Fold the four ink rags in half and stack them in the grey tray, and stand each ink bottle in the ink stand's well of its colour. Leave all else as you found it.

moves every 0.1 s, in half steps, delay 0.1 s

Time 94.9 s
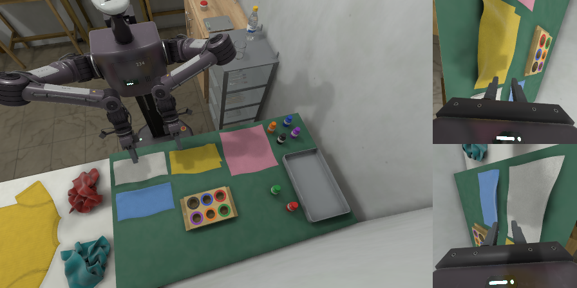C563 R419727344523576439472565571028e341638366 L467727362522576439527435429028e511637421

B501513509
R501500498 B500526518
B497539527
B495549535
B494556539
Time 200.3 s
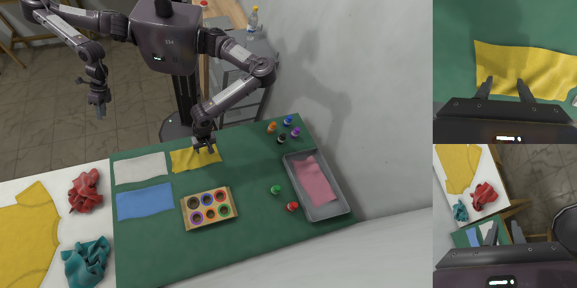C563 R374712392482587453505548587028e329630465 L494745366501600500406500466055e551645402

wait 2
L506498501499500502500
L512500499499500502507
L517502498499498502500
L520502497498498504512
L522502496
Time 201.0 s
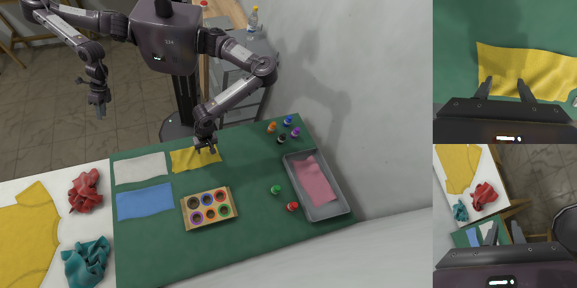C563 R374712392482587453505548587028e329630465 L497745366499600499406499466065e555646404

L522502498499498502500
L516506499499498502500
L509508500
L502510501
L499510502
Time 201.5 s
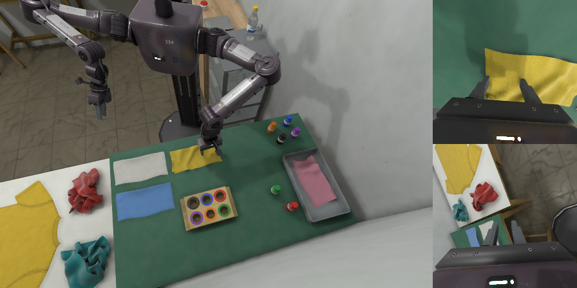C563 R374712392482587453505548587028e329630465 L501747365497600499407497465067e557647406

L499508502
L501506503
hold
L501502503500500500495
hold
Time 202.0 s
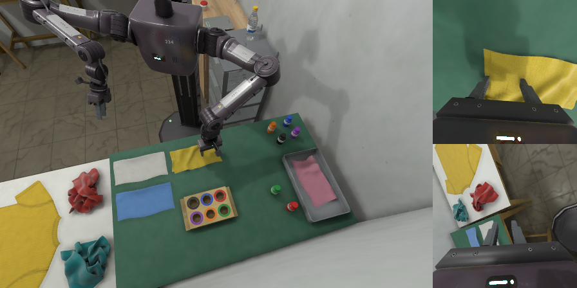C563 R374712392482587453505548587028e329630464 L501749365498600498406497465067e556648405

hold
hold
hold
hold
L497502501499500502493
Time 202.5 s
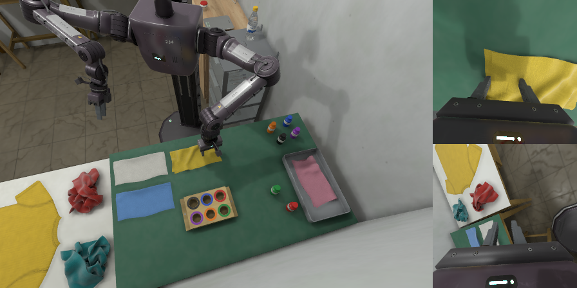C563 R374712392482587453505548587028e329630464 L501749365498600499406498465062e556648405

L496502500
L494502499499500502494
L490502497
L489502499500500504493
L489502499
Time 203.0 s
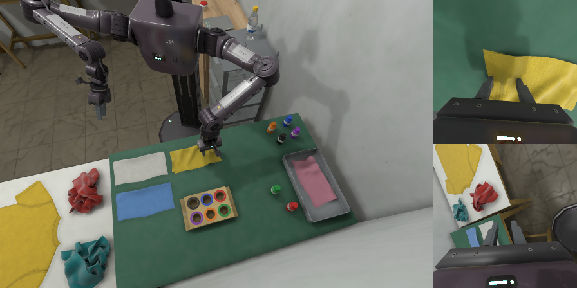C563 R374712392482587453505548587028e329630464 L500749364498600499407498465044e556648405

L489502499
L488502498
L488502498498500504500
hold
hold
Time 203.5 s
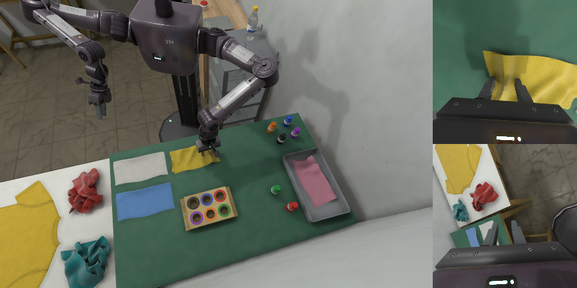C563 R374712392482587453505548587028e329630464 L499749364497600499407497465044e555648404

L497502501
hold
L497502501499500502494
hold
hold
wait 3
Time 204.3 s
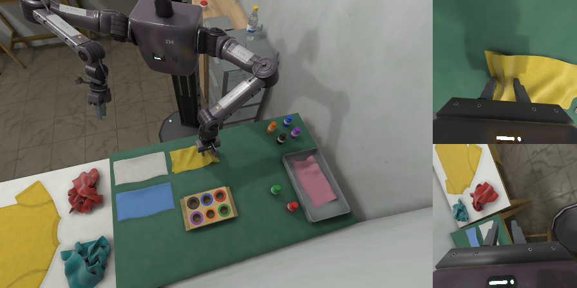C563 R374712392482587453505548587028e329630464 L499749364497600499407497465038e555648404

L497500501499500502493
L496500500498500504500
L495500502498500504494
L495500502
L496502500499500502494
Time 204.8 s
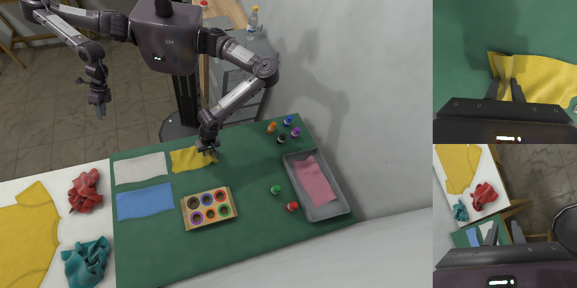C563 R374712392482587453505548587028e329630464 L498749363496600498407495465026e555648404

L494502499498500504500
L495500502498500504493
L495502502500500504500
L496502500500500504493
L496502500497500505493
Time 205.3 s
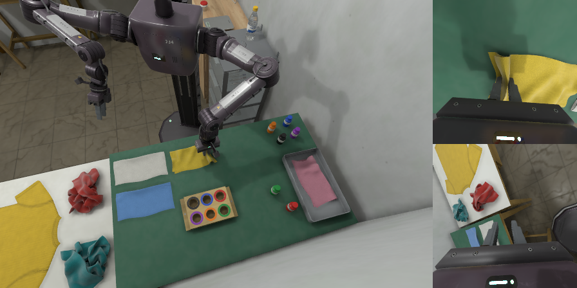C563 R374712392482587453505548587028e329630464 L497749363493600497407492465004e556648405

L499502502498500504495
L497500501498500504500
L495500502498500504500
L495500502498500504500e498496499
hold
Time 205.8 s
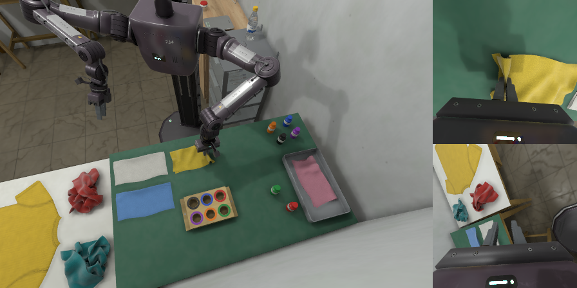C563 R374712392482587453505548587028e329630464 L496749363490599496407489465004e557648406

L497498501
hold
hold
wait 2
L499496502
L499494502
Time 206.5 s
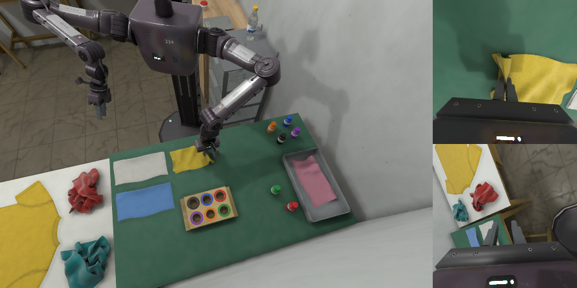C563 R374712392482587453505548587028e329630464 L496748363490599495407489465004e557648406

L501492503
L501490503
L501484498497498501500
L502478496494496499500
L503474495490494497500
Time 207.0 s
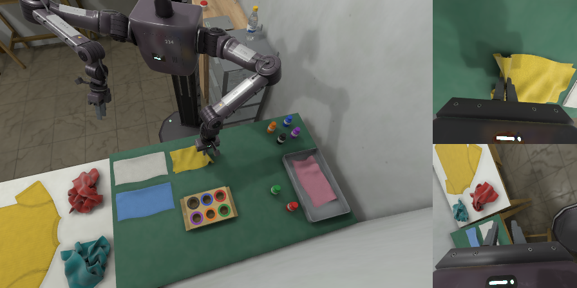C563 R374712392482587453505548587028e329630464 L496745362490599493408488464004e558647407

L502472492489492499500
L502472492491492500500
L503474495492494498500
L501484498494496499500
hold
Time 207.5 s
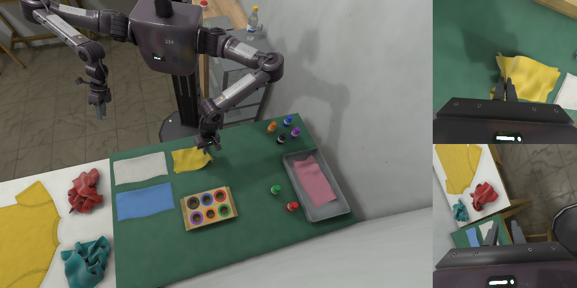C563 R374712392482587453505548587028e329630464 L496738360492598485410486459004e560646410

hold
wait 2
L501488498499498506500
L501474494498498512500
L500460491495496518500
L500450487494494524500
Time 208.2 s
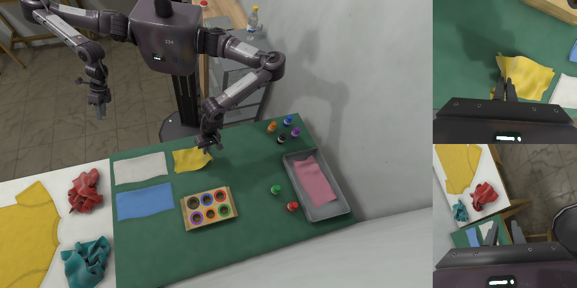C563 R374712392482587453505548587028e329630464 L496735359486598483411480458004e564647414

L501448485495492527500
L503448486495492527500
L507446486492492528500
L513448489493492526500
L521452491492488520500
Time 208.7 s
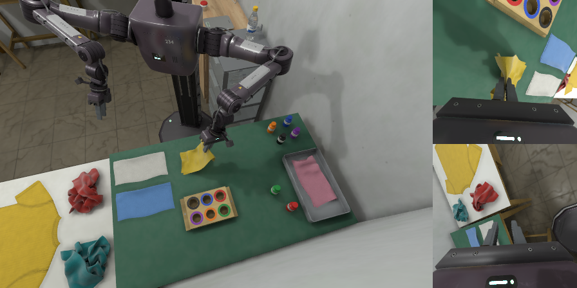C563 R374712392482587453505548587028e329630464 L498721354464590476423457454004e574651427

L526452489488482514500
L531454492487478511500
L536454492487476511500
L539456494487478511500
L543458496489478512500
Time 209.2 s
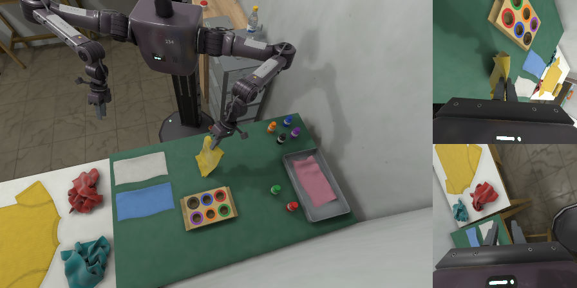C563 R374712392482587453505548587028e329630464 L506708351458581459439442447004e579658441

L543456496489478512500
L544456494487478511500
L544456494487478511500e503532538
L544458494487478511500
L546462495487478511500
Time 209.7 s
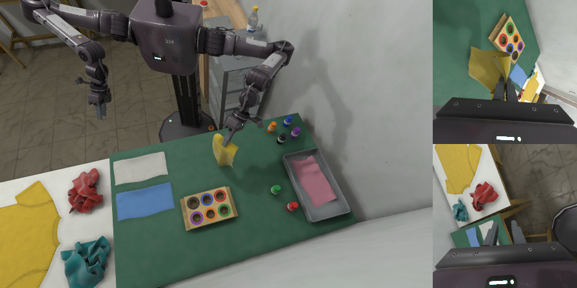C563 R374712392482587453505548587028e329630464 L519696349460571442458429443004e581667454

L550466495487476511500
L558470492490478506500
L567474492494478503500
L572478493495478502500e497518514
L573482491493480501500
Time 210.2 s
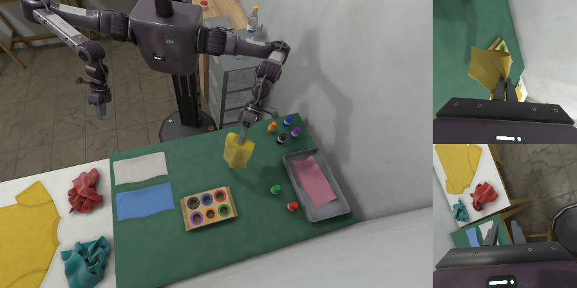C563 R374712392482587453505548587028e329630464 L536688347469562428475422443004e581673462

L573486491493480501500
L573486493493480501500
L573486493495480502500
L573486491495478502500e498508504
L573486491493478501500e497510505
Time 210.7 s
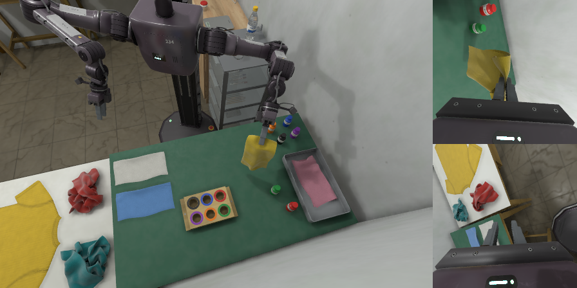C563 R374712392482587453505548587028e329630464 L556685344483558420487418444004e580676465

L573486493494480499500e498506504
L573486493494480499500e499502502
L573486493493478501500e499502502
L574486492495478502500
L573488491495480502500
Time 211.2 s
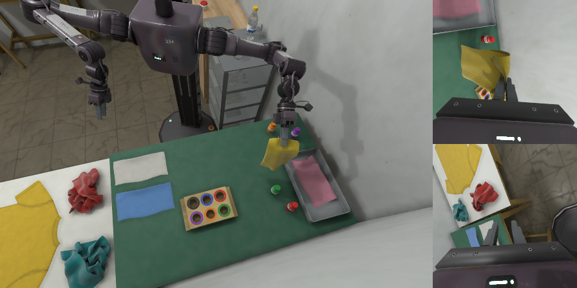C563 R374712392482587453505548587028e329630464 L577682341499553415498415447004e580676466

L571490490493482501500
L566492490493482501500e501500494
L560494489496486500500e501500489
L554496488496492498500e502494488
L552498487496494498500e503490486
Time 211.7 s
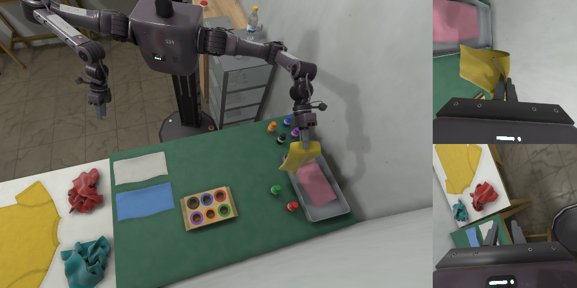C563 R374712392482587453505548587028e329630464 L596680337512549414507413451004e580675465

L551500484496494500500
L550500483496494500500
L551502484496494500500
L551500484496494500500
L549500485496494498500
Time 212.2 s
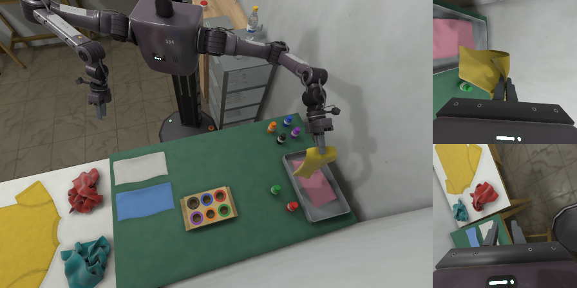C563 R374712392482587453505548587028e329630464 L611681332516546413509411455004e581672460

L548500482496494498500
L549502480494494499500
L544504476494494499500
L542506472496492500500
L534506470496494498500
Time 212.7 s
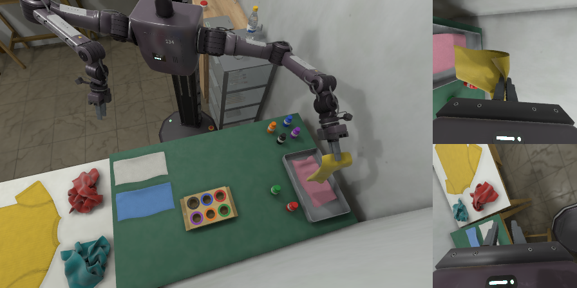C563 R374712392482587453505548587028e329630464 L625683325521543412510410459004e581666453

L524506472496498498500
L518506474
L517506473498498499500
L512506468496498498500
L511508467
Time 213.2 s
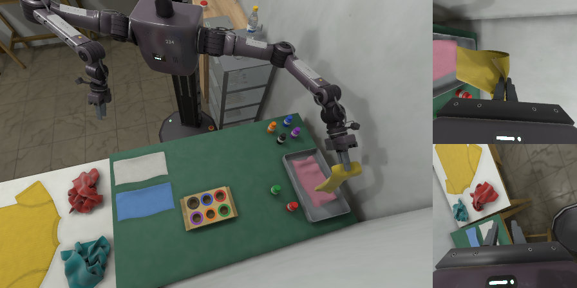C563 R374712392482587453505548587028e329630465 L632685316524541412510409461004e580660444

L508508468496498500500
L508508468
L508508468
L508506468496498498500
L506506476
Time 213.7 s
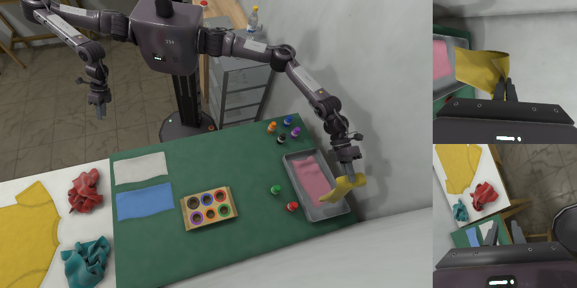C563 R374712392482587453505548587028e329630465 L635689306524539411510408463004e576656431

L503504486
L501498494
hold
hold
hold
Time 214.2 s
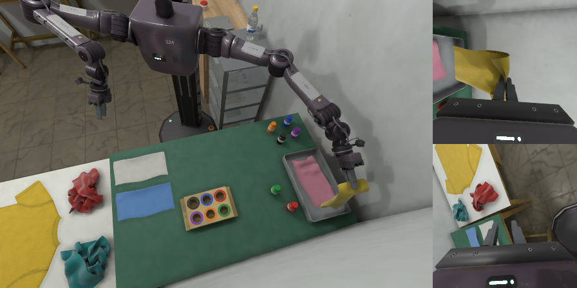C563 R374712392482587453505548587028e329630465 L636690302525538411510407464004e574656427

hold
hold
L495496506
hold
hold
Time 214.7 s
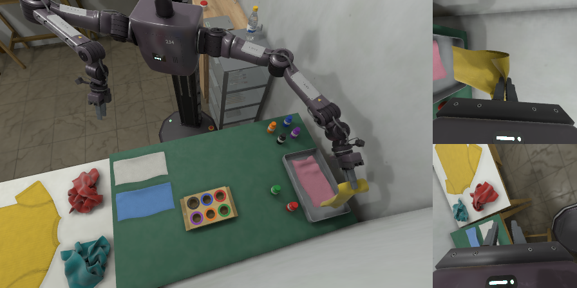C563 R374712392482587453505548587028e329630465 L635690302525538411510407464004e574656428

hold
hold
L496496503
hold
hold
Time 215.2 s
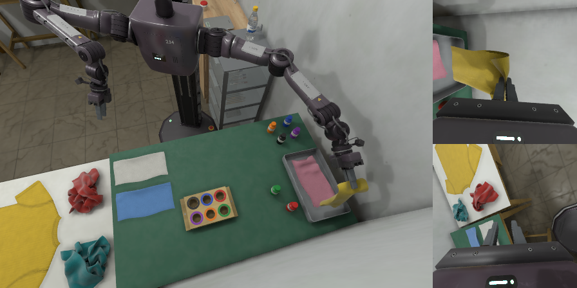C563 R374712392482587453505548587028e329630465 L635690302525538411510407464004e574656428

hold
hold
hold
hold
hold
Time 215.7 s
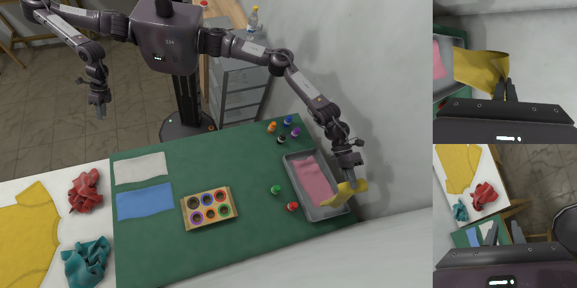C563 R374712392482587453505548587028e329630465 L635690302525538411510407464004e574656428

hold
hold
hold
hold
L497504505
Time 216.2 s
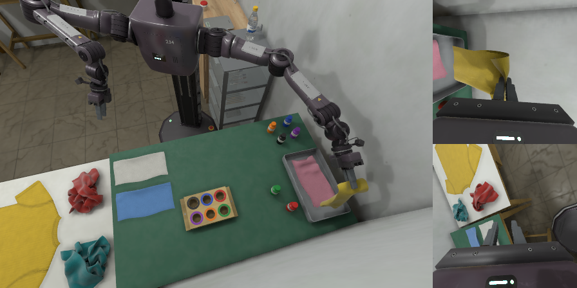C563 R374712392482587453505548587028e329630465 L635690302525538411510407464004e574656428

L496514507502500501500
L495526509505500503500
L493534512507500504500
L494536515508500502500
L494534520508500502500
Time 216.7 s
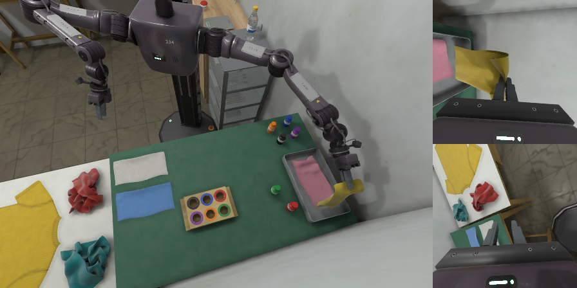C563 R374712392482587453505548587028e329630465 L635697304524542413512409460004e574657428

L492534523512500504500
L491532527515502506500
L491530527516502504500
L491530529516502504500
L489530530516500504500
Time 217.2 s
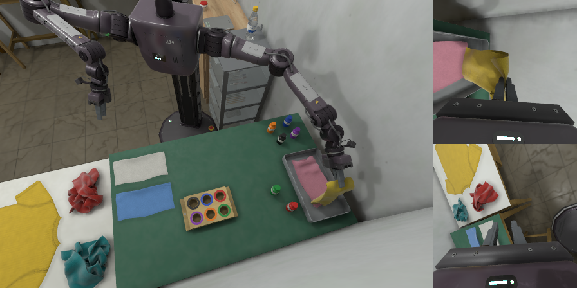C563 R374712392482587453505548587028e329630465 L633707309522553418514415448004e575657430

L489530530513500505500
L490528531513502505500
L491528534516502504500
L489526533516502504500
L489526533516500504500
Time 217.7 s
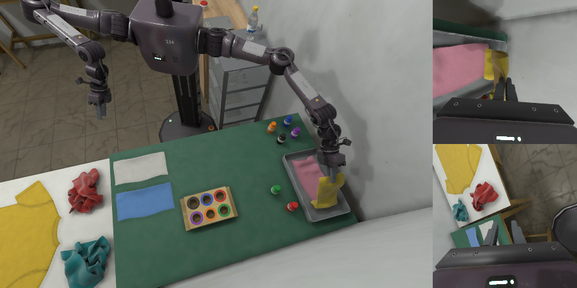C563 R374712392482587453505548587028e329630465 L631716317519565427516424437004e576657432

L489526533516500504500
L489524533516500504500
L490524536516502504500
L490526536516502504500
L490526536516500504500
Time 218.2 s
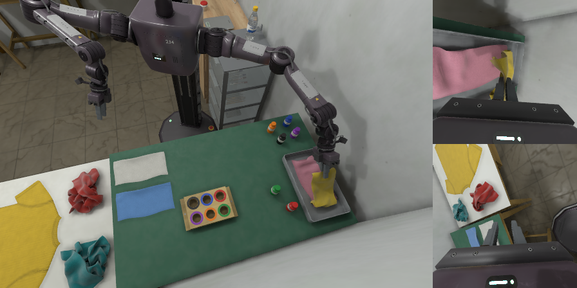C563 R374712392482587453505548587028e329630465 L629724326515576437518435426004e577657433

L489524533518500505500
L490520531518500505500
L489520530518500505500
L489520530520500506500
L492520532520500504500
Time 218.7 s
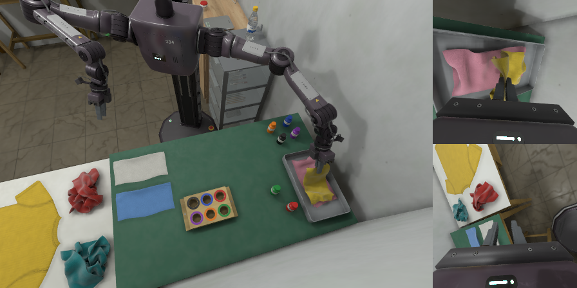C563 R374712392482587453505548587028e329630465 L627731334512586451521449416003e575657429

L490520531520500504500
L490520531520500506500
L489520533520500506500
L490518531519500503500e476514460
L491514525517500502500e474514459
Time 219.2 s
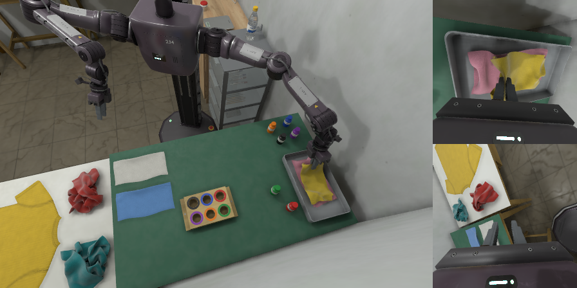C563 R374712392482587453505548587028e329630465 L625737342508594468522467408003e570658420

L492512520512500502500e480508469
Le488504485
L496498507502500501500
hold
hold
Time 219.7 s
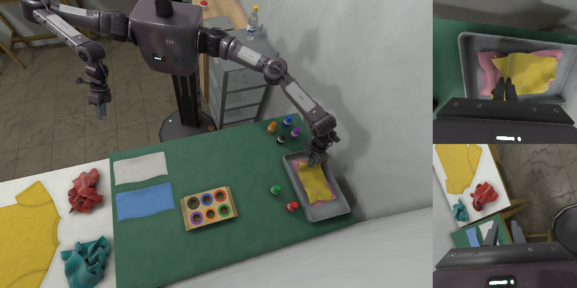C563 R374712392482587453505548587028e329630465 L624740345506597475523474406003e568659417

hold
hold
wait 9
L499490497496500500500
L501482489490500497500
L503472481484500496500
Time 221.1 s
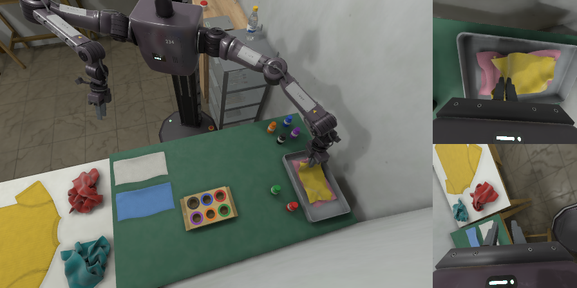C563 R374712392482587453505548587028e329630465 L625738343507596471523471407003e569658419

L505464473478500495500
L507462470476500494500
L507462470476500494500
L507460470476500494500
L507460470479500493500
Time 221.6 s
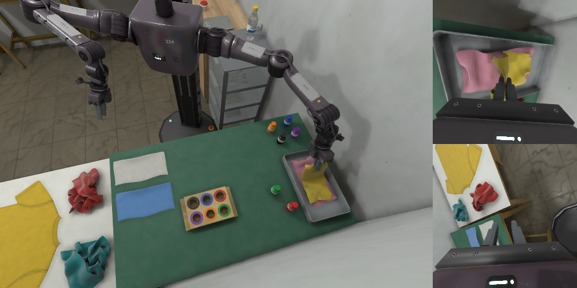C563 R374712392482587453505548587028e329630465 L627728334511587452521450416003e575657429

L507460470479500493500
L508460468478500495500
L510460469478500495500
L506458467480500496500
L508458468480500494500
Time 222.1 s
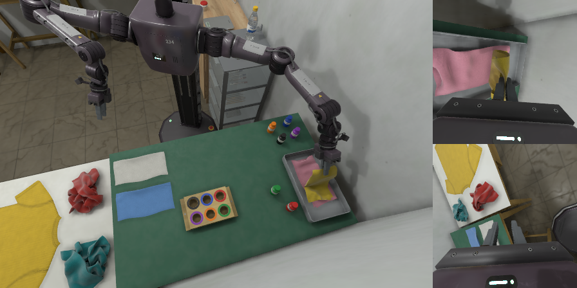C563 R374712392482587453505548587028e329630465 L630718325515575436518434427003e576657432

L508456468480500494500
L508456468480500494500
L506458467480500494500
L506458467480500496500
L506456467480500496500
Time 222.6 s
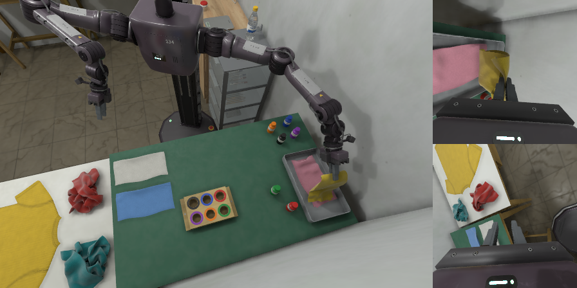C563 R374712392482587453505548587028e329630465 L632707315518562423515421440003e576657431

L506458467480498494500
L507458465480498494500
L509458466480498494500
L506458467480498494500
L506458467480498494500
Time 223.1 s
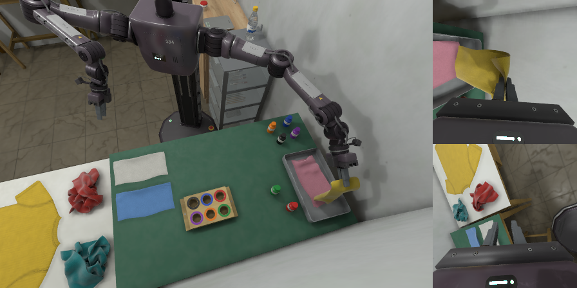C563 R374712392482587453505548587028e329630465 L635696305522546414511411455003e574658427

L505458469480496494500
L504464475484496496500
L504474484488498496500
L501484494492500498500
hold
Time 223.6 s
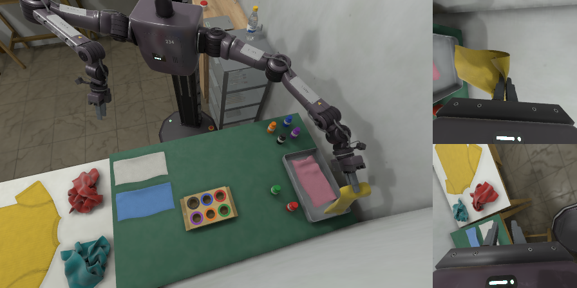C563 R374712392482587453505548587028e329630465 L636689298525534409509406467003e571659422

hold
hold
hold
hold
hold
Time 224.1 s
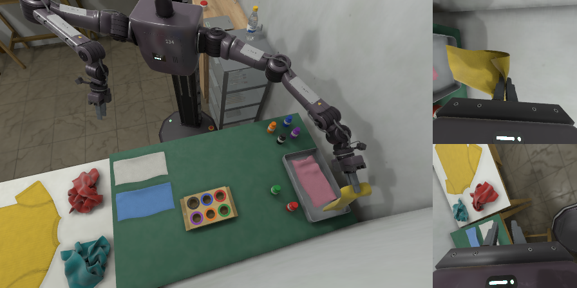C563 R374712392482587453505548587028e329630465 L636689298525534409509406467003e571659422

hold
hold
hold
hold
hold
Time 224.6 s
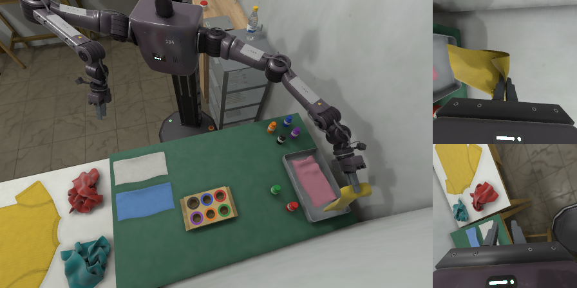C563 R374712392482587453505548587028e329630465 L636689298525534409509406467003e571659422

hold
hold
hold
hold
hold
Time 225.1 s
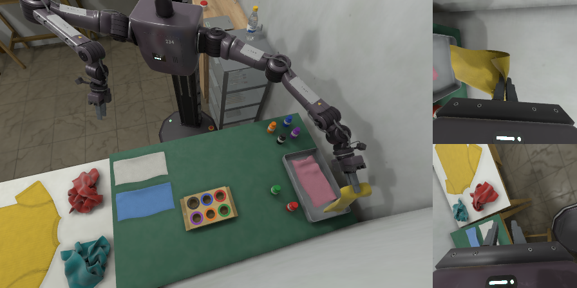C563 R374712392482587453505548587028e329630465 L636689298525534409509406467003e571659422

hold
hold
hold
hold
hold
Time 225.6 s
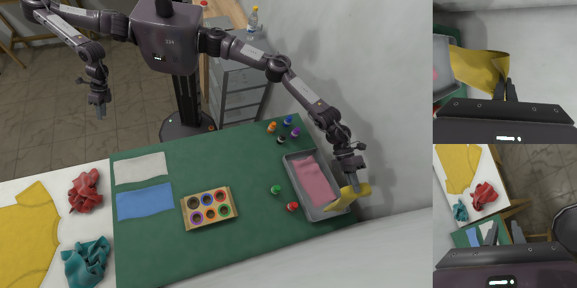C563 R374712392482587453505548587028e329630465 L636689298525534409509406467003e571659422

hold
L496504503
L496512503500500500500
L498520504502500501500
L498528504
L496530503503500499500
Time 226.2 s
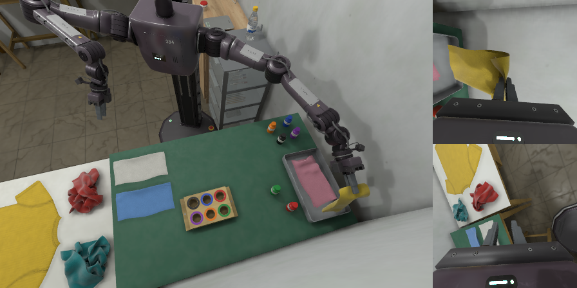C563 R374712392482587453505548587028e329630465 L636693298525535410510406466003e570661421

L496528507504500500500
L493526517508500502500
L492520528510500503500
L491514534512502504500
L490512536513502505500
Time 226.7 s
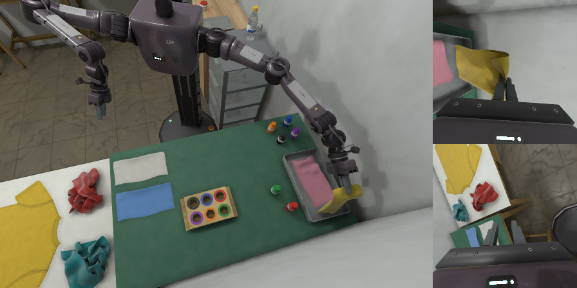C563 R374712392482587453505548587028e329630465 L636701301524542412511409460003e573661424

L489512535513502505500
L489512535512502502500
L489514535512502502500
L489516533514502503500
L490518531515502506500
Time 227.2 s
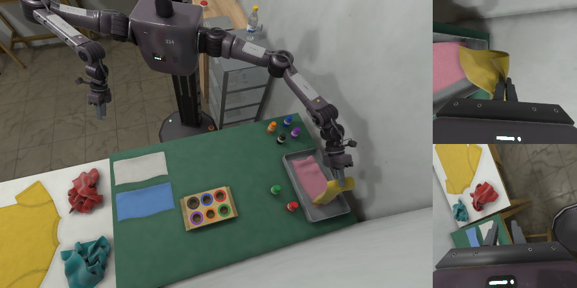C563 R374712392482587453505548587028e329630465 L633706310521553418513415449003e576659431

L490518531515502506500
L490520531514502503500
L491520529514500503500
L493520530514500503500
L490522531514500503500
